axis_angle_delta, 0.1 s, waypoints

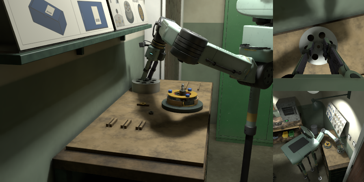R 554 -341 943, 26 -27 -93, -71 -70 0, 30. Camera 997 931 1244, -29 -92 -27, -95 30 -1

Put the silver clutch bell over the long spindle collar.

position: -0.4 0.3 0.0; rotation: 0.72 -0.67 0.18 0.1; gripper: 1.9
